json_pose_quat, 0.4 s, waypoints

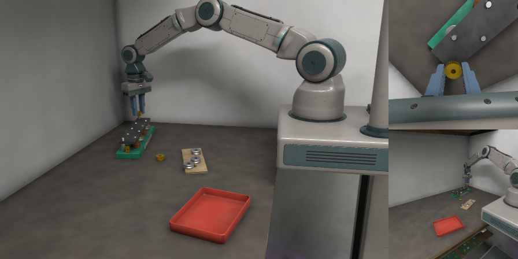R 709 -204 885, -1 -1 -100, 48 88 -1, 26. Base. Camera 169 1090 1252, 23 -92 -31, -97 -23 -3
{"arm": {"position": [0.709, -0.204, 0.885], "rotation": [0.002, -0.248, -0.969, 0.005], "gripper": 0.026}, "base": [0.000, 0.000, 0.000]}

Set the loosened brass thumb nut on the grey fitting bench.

{"arm": {"position": [0.657, -0.206, 0.902], "rotation": [0.002, -0.366, -0.931, 0.005], "gripper": 0.000}}
